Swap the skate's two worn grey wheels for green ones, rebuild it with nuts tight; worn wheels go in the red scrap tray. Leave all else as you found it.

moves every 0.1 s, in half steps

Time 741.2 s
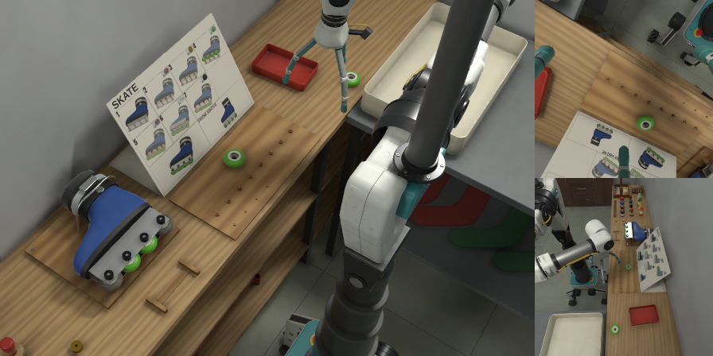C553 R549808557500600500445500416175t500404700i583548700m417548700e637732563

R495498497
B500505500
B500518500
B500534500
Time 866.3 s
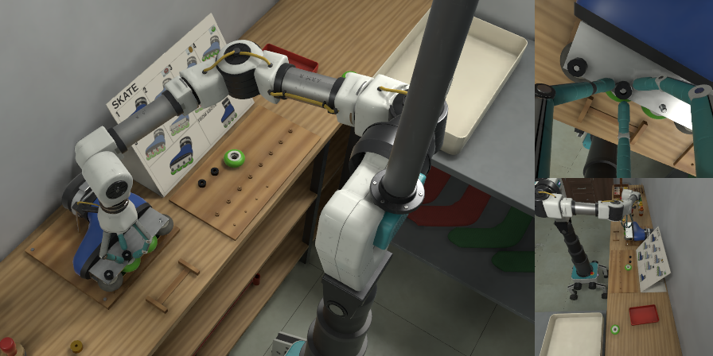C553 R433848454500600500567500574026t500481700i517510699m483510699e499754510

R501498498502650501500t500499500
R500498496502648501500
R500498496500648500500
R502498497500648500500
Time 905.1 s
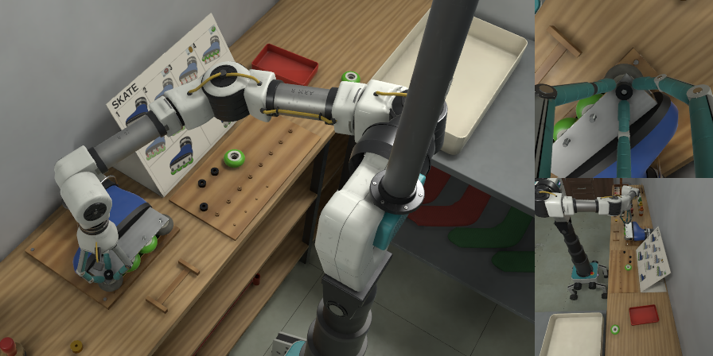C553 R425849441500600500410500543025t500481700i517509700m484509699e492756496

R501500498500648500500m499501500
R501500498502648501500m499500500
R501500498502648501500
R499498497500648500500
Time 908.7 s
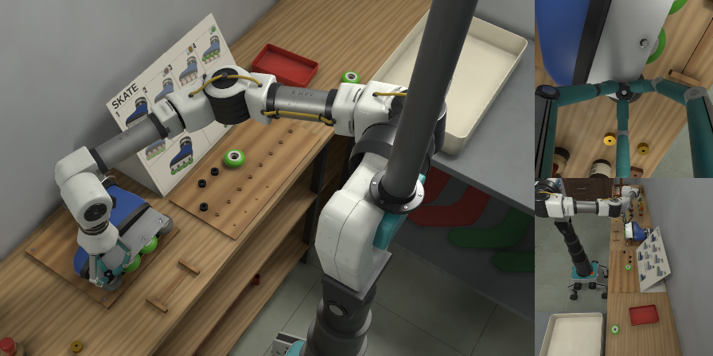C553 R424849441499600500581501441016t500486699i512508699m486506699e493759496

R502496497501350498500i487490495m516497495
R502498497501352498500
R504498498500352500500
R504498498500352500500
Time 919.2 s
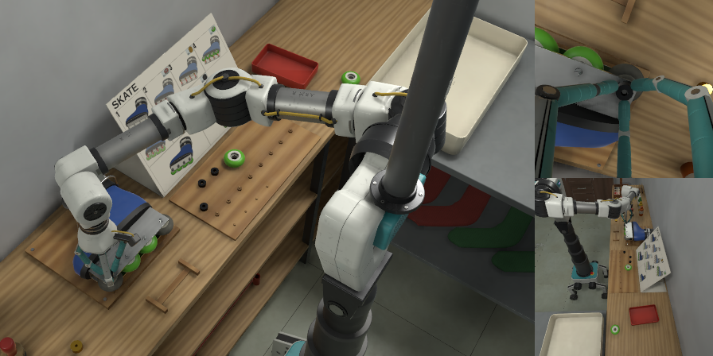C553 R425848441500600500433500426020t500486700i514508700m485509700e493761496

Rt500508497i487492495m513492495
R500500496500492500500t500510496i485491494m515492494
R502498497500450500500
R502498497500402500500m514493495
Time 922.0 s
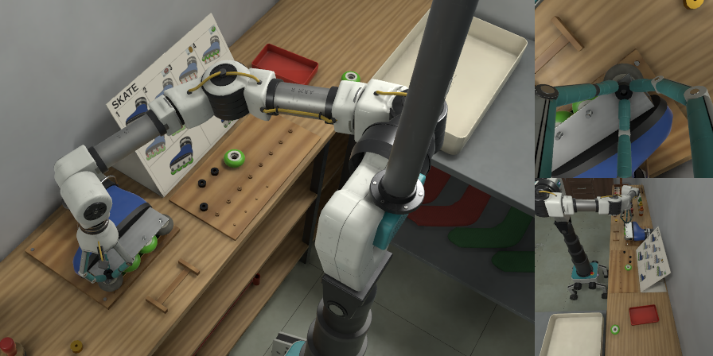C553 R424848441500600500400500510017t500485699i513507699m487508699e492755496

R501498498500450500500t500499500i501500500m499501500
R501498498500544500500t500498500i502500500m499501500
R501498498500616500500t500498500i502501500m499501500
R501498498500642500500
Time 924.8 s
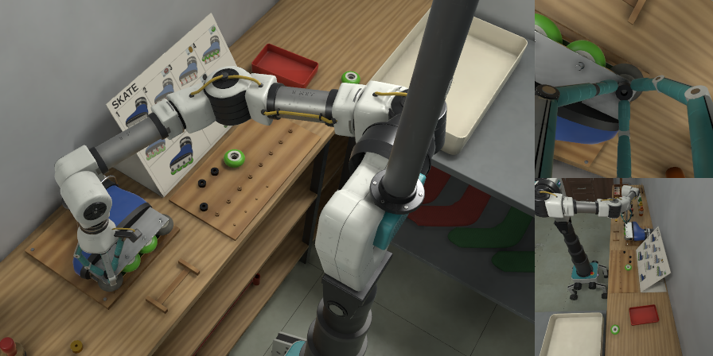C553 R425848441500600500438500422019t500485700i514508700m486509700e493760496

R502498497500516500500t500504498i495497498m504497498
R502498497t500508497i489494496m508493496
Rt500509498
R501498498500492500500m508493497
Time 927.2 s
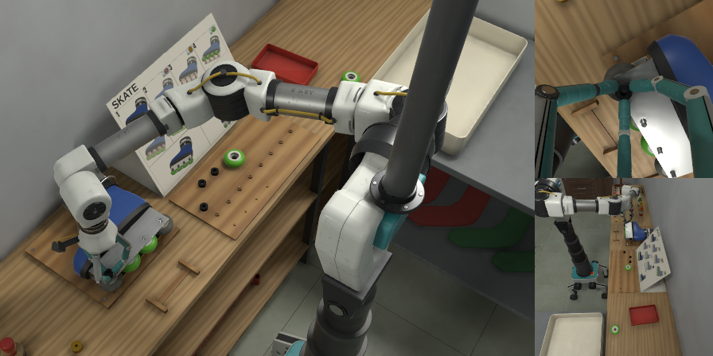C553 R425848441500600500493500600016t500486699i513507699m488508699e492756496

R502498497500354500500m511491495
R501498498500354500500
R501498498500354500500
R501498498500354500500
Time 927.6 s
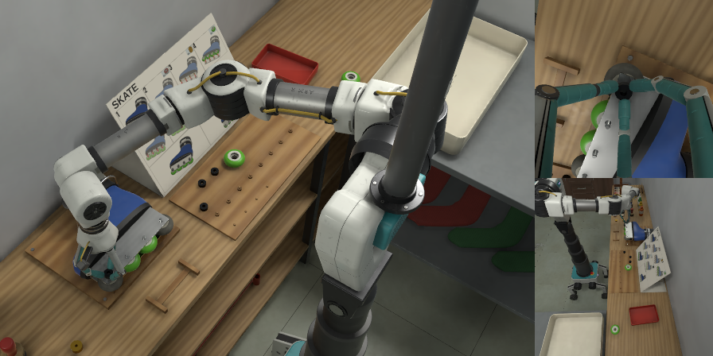C553 R425848441500600500418500558016t500486699i513507699m488508699e492755496

R502498497500354500500
R502496497500362500500
R501492498502402501500
R501486498i488490495m511490495
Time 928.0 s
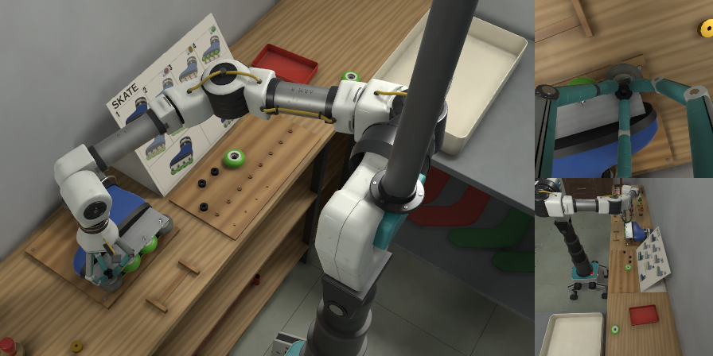C553 R425848441500600500402500482016t500486699i513507699m488508699e492755496

R501482498
R501482498501498498500t500508498i493493497m507493497
R501486498
Rt500508498
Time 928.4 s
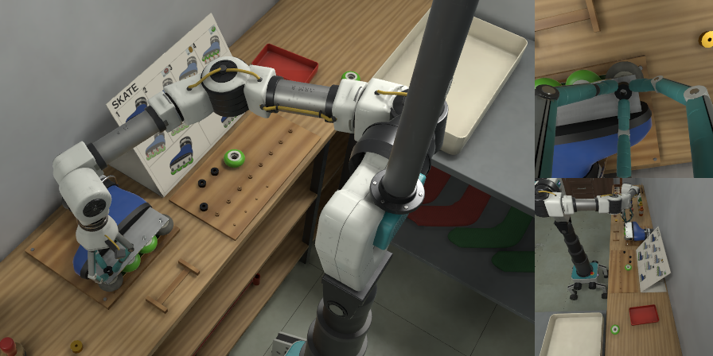C553 R425845441500600500403500475017t500485700i513507699m487507699e492753497

Rt500509497i493494497
hold
hold
R503486502500510500500
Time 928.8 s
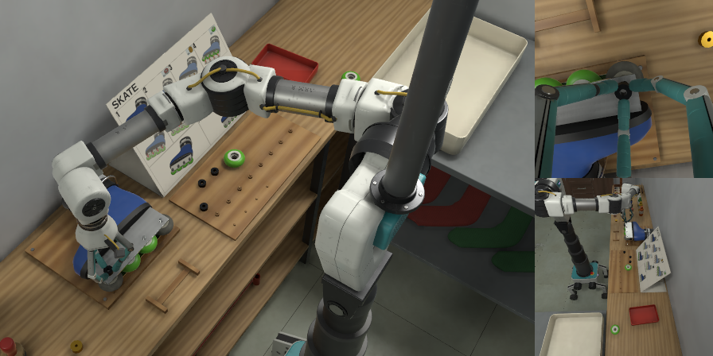C553 R425845441500600500403500475017t500485699i513507699m487507699e492753496

R509476512500524500500
R528476543500552500500
R548488576500576500500
R565496605500598500500
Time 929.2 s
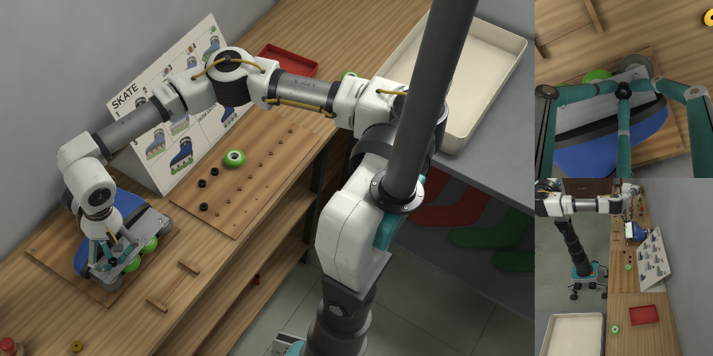C553 R428842447500600500400500501017t500485699i513507699m487507699e495751504

R573498619500608500500
R577496624500614500500
R579498625500616500500t500511496i491493496m509491496
R579498625500618500500i489492496m510490496
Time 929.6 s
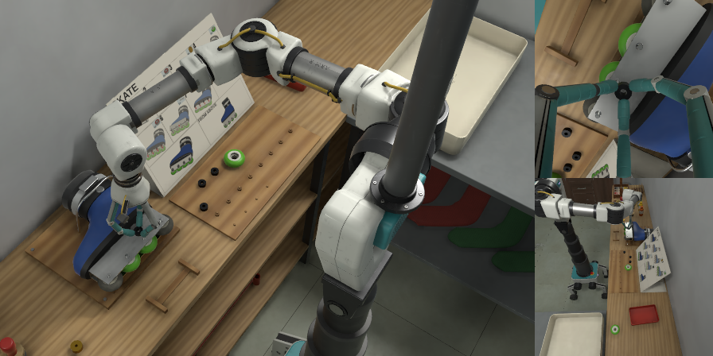C553 R441842469499600500422499562016t500485699i513507699m487507699e508749525

R577498624498618499500t500512496i489491495m511490495
R577498624499618497500
R577498621501618498500
R573508616501618498500
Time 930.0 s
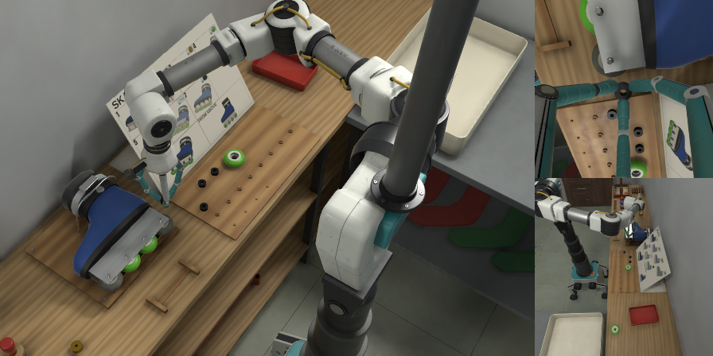C553 R454842491500600500481500598016t500485699i512507699m487507699e526749541

R567520606500618500500
R550550579500618500500
R535578551501614498500
R516598524501604498500
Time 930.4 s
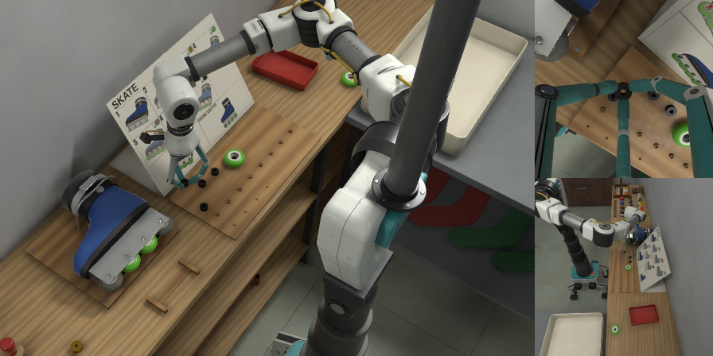C553 R464849507499600500550500587016t500485699i512507699m487507699e539752548

R507604509501590498500
R500588500502562501500
R501564498502536501500t500509497i492493497m508493496
R500534496t500503499i497498499m503498499
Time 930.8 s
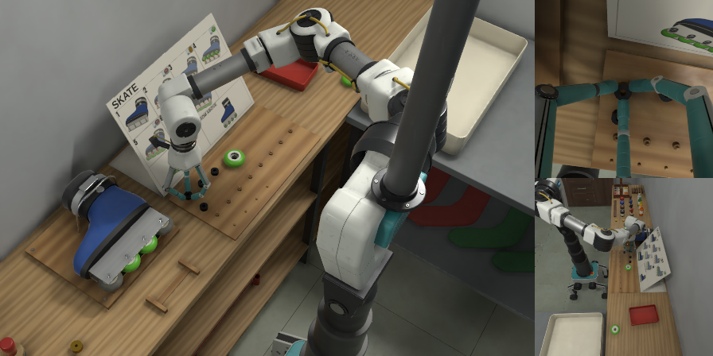C553 R464865509500600500581500558016t500485699i512507699m487507699e539761546

Rt500499500i501500500m499500500
Rt500499500i501501500m499501500
R501498498t500498500i502501500m498501500
Rt500498500i502501500m498501500
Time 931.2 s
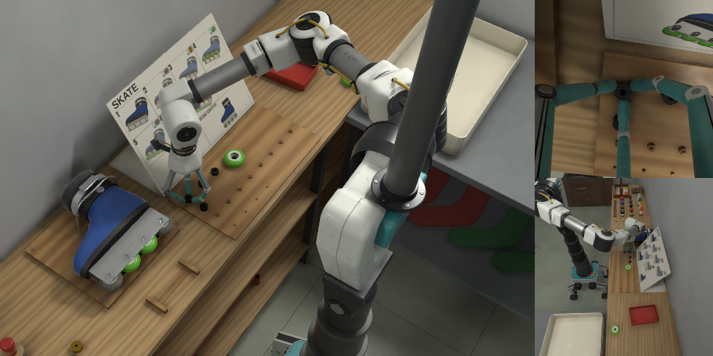C553 R464867508500600500583500556021t500483699i514508699m486508699e538762545

R501498498500502500500t500495500i505503500m495502500
Rt500495500i505503500m496503500
Rm497502500
hold
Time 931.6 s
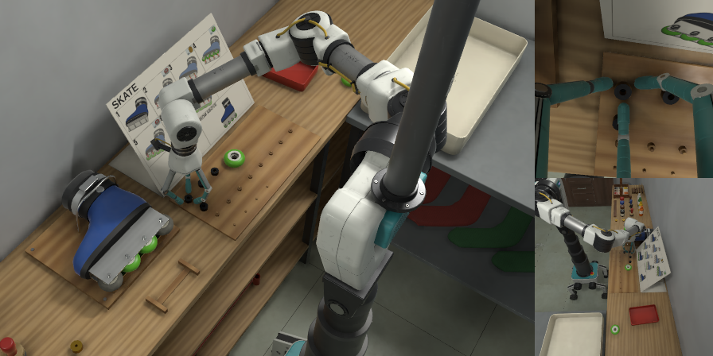C553 R464867509500600500583500556032t500477699i520511699m481511699e539762545

Ri501501500
Rm499501500
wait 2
R499484497
R501468498501500503500t500502500i498499500m501499500
R502450497503500507500t500504500i496498500m503498500
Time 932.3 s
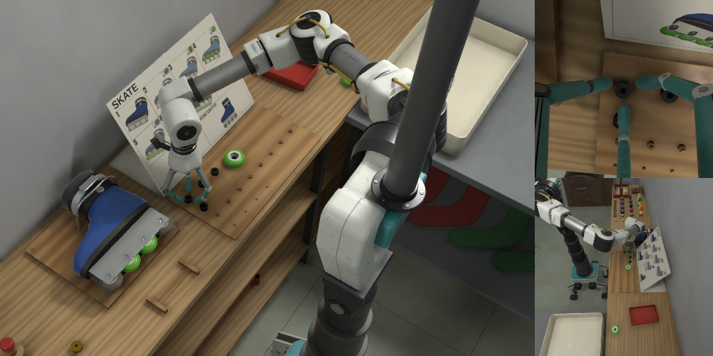C553 R464865509500600500583500556033t500478699i520511699m480512699e539761546

R503436495507502511500t500504500e517460518
R504414493511504516500t500504500i496498500m503498500
R503396488517506522500t500499500i500500501m499500500
R493402461520506528500t500504499i495497499m505497499
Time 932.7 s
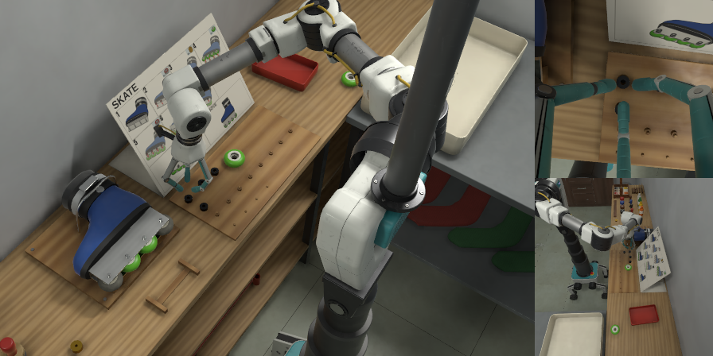C553 R464852508490599506584505554025t500482699i516509699m483509699e543753549

R478420428522506534500t500501500i499499500m501500500
R461454395522506534500i497498499m502499500
R450480377522508534500t500505499i493496498m506497499
R447496368520508533500t500500501i501501501m500500501
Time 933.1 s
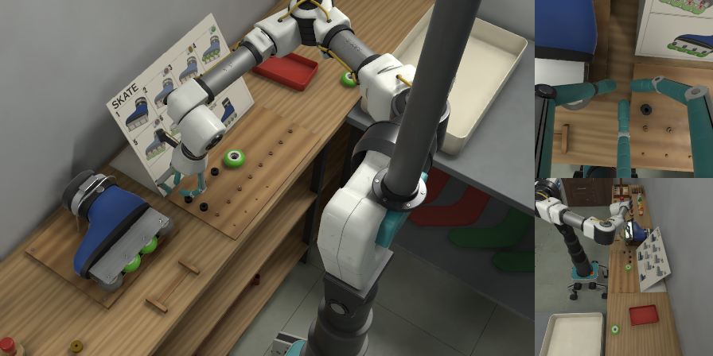C553 R458842495471594519584515552017t500485699i512507698m486508698e534750545

R448500366520506533500t500498501i503502501e383526415
R448500366520506533500e383528404
R448502369518506532500t500499500e388534391
R452506378516506531500e403538390
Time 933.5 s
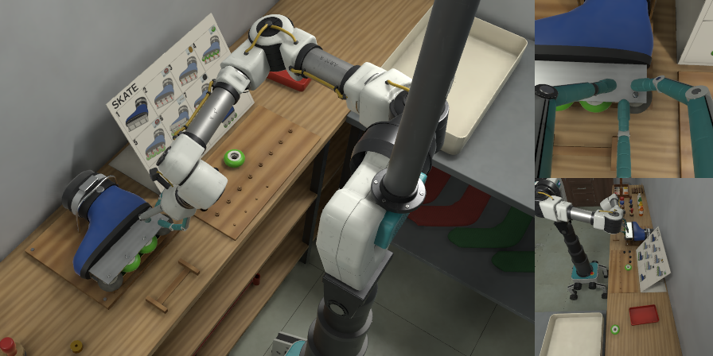C553 R447842472455584531582525551021t500483700i514508699m485508700e513755528

R458510395515504530500
R474520426513502524500
R485526458510502518500
R496522484505502510500
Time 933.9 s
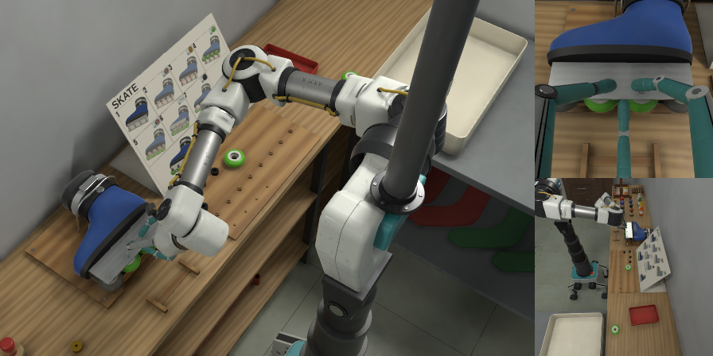C553 R441844458444573538579533552021t500483700i514508699m485508700e502761513

hold
R501502498
hold
hold
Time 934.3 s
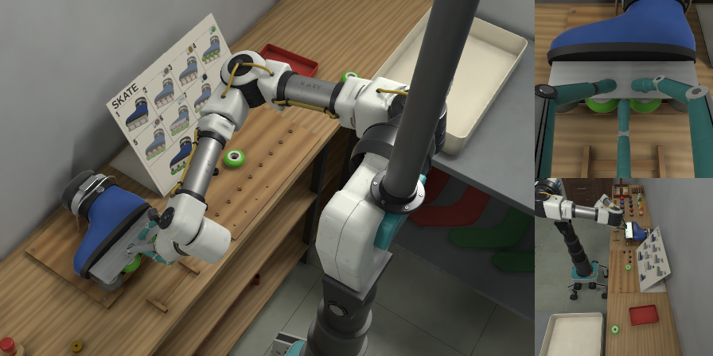C553 R441845458442572539578535552021t500483700i514508699m485508700e502763512

R499512497
R498526499
R493532503
R490526505
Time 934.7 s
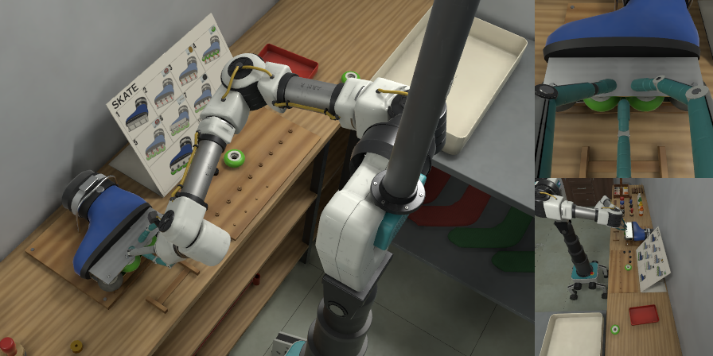C553 R440849459442572539578535552021t500483700i514508699m485508700e502765511

R487508506
R488492504
R491478504
R490472505
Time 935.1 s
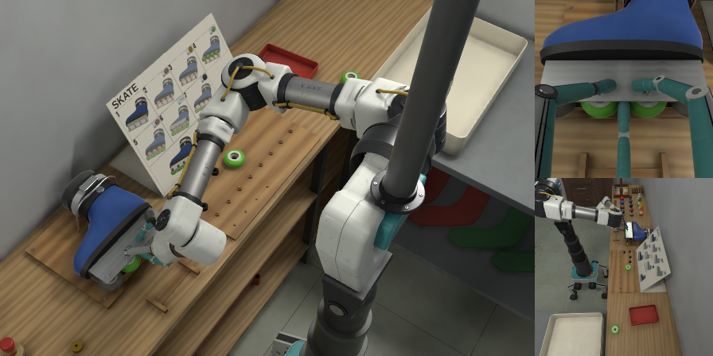C553 R438849460442572539578535552023t500483700i514508699m482510700e502764512

R486470508m503498499
R482470510m505497499
R479474511m504497499
R479476511m504498499
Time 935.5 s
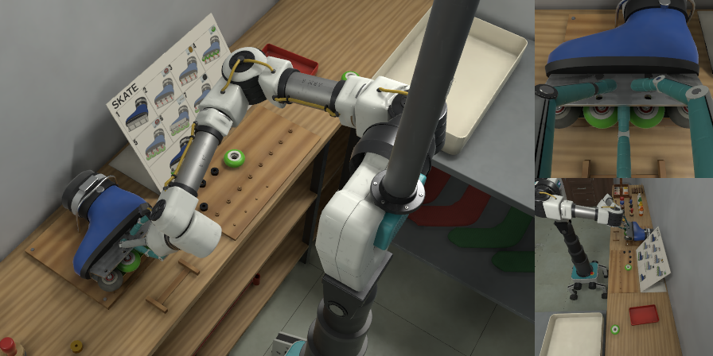C553 R435845462442572539578535552022t500483700i514508699m485509700e502761513

R486484508
R493490503
Rm502499499
Rt500503500i498499500m501499500
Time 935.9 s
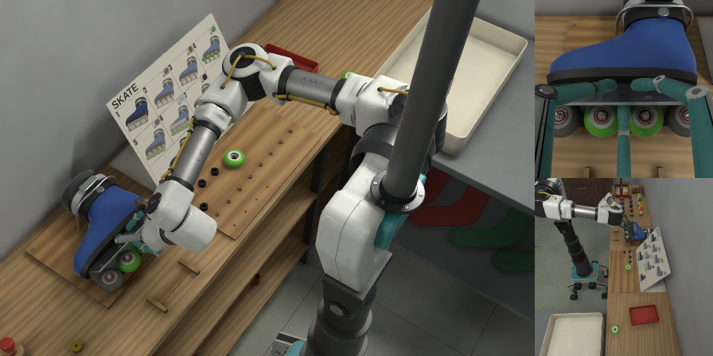C553 R433843463442572539578535552020t500483700i514508699m486508699e502760514

Rt500506500i496498500m501500500
Ri496498500m500501500
Rt500505500i496497500
Rt500502499i498499499m503498499
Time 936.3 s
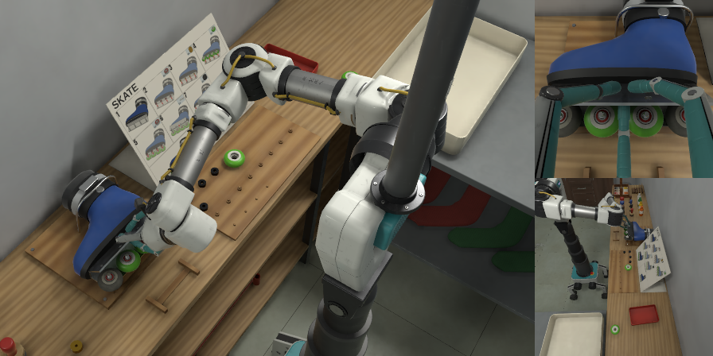C553 R433843463442572539578535552013t500490700i510506699m486509700e502760514

Rt500506497i493496497m510494497
Rt500511495i486492493m517490493
Rt500513494i483490492m519489491
Rt500506498i492495497m511494496
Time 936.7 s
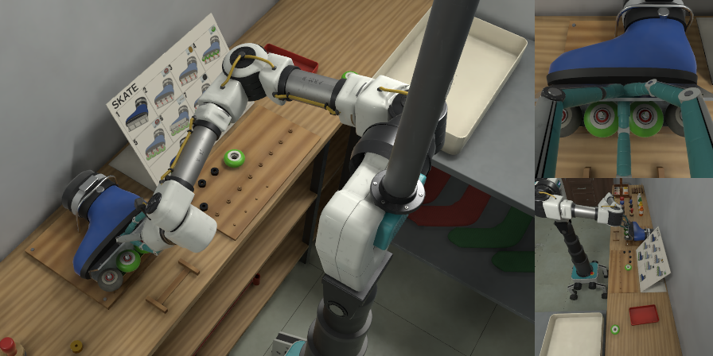C553 R433843463442572539578535552001t500495697i505502697m491505697e502760514

Rt500507498i492495497m511494496
Ri491495497m511493496
Ri490495496m512493495
Rt500508497i490494496m513492495
Rt500509497i489494495
Rm514492495
hold
R501496498t500511496i486492494m517490493
R502484497t500513495i484491492m519489491
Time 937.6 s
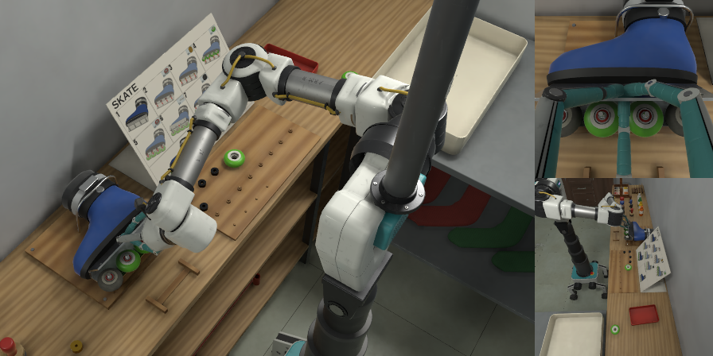C553 R434843463442572539578535552000t500495697i504503697m492505698e502760514

R506470494t500514495i483490492m520488491
R512460488t500515494i482490491m521488490
R523460481499500497500i481489491m521487490
R538470472498500496500t500516493i480488490m523486489
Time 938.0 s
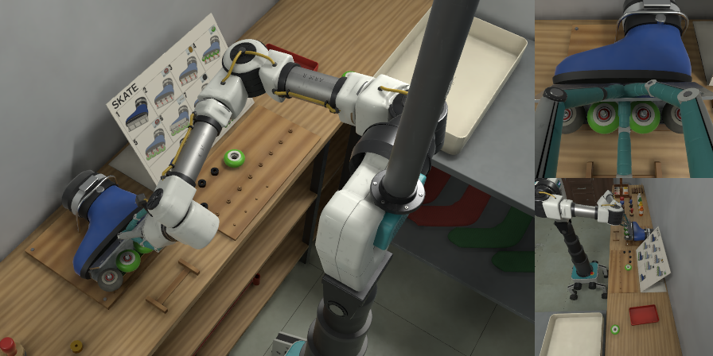C553 R435837462443572539578535552000t500496697i504503697m492505698e502757515

R554482460497500493500
R567492451497500493500e489496484
R575498445495500492500e480484474
R575508445497500493500e474478466
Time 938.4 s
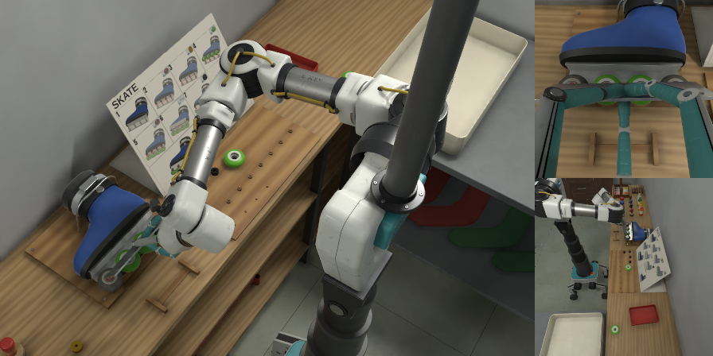C553 R446836455445575537579533551000t500496697i504502697m492505698e500756512

R574522447497500493500e471478459
R562544455e475498459
R549560464498500496500
R537572473
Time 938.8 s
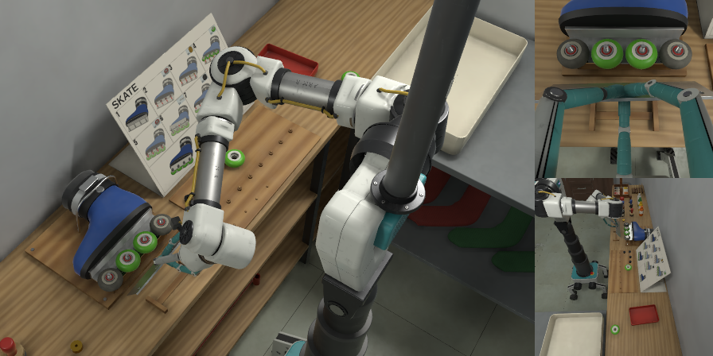C553 R457842447447577535580532551000t500496697i504502697m492505698e496755505

R528572480
R522566483
R518556485
R514542488
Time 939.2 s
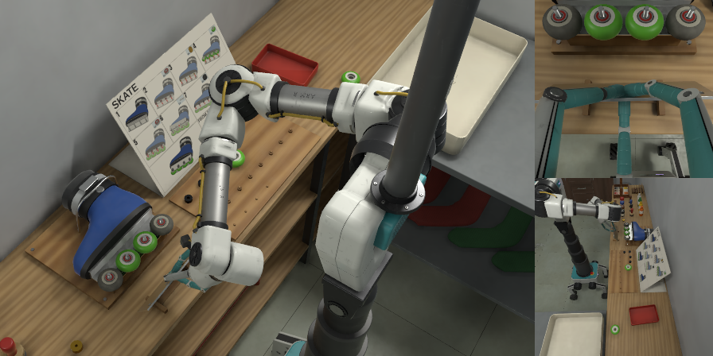C553 R462854444448578535580531550000t500496697i504502697m492505698e496764501

R513530489
R509516493
hold
hold
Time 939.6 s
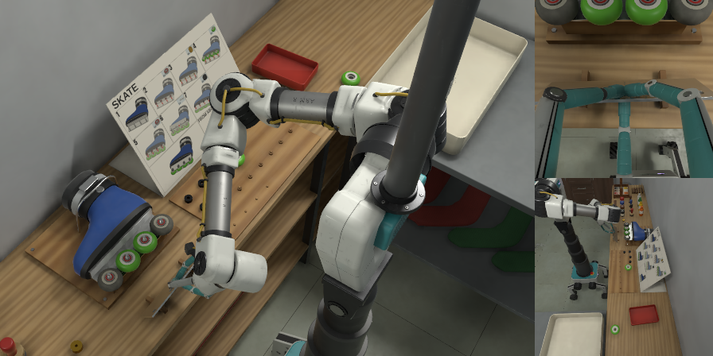C553 R463859443448578535580532550000t500496697i504503697m492505698e496767499

hold
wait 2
R500500500
hold
hold
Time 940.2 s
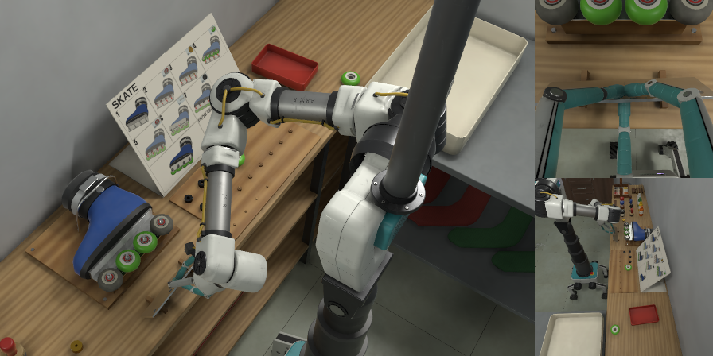C553 R463859443448578535580532550000t500496697i504502697m492505698e497767500

Rt500508497i490494496m512493495
Rt500501500i499500500m500500501
Rt500499500i501500500m499500500
Rt500498500i501501500m499500500
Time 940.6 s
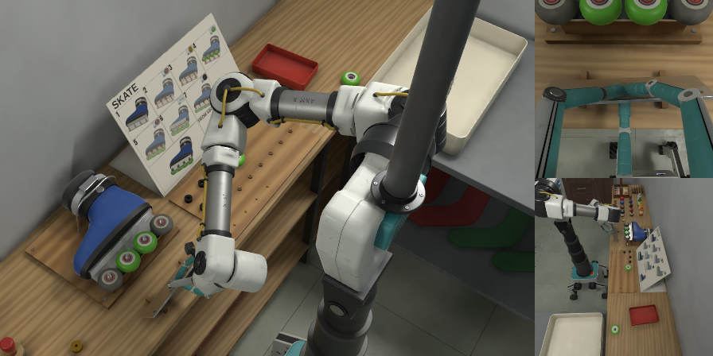C553 R463859443448578535580531550003t500495698i505504698m490507700e497767500

Rt500498500i502501500m499500499
Rt500498500m499501499
Rt500490501i508505501m493504500
Rt500487501i511506501m489506500
